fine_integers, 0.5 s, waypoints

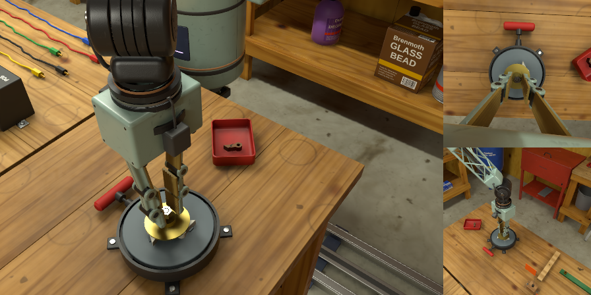R 683 508 94, 0 0 -100, -100 9 0, 26. Camera 963 853 660, -55 -45 -70, -62 78 -1
68283,50759,9398,21178,-23202,15,2610

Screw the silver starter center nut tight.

68304,50743,9406,28681,-12845,20,2614
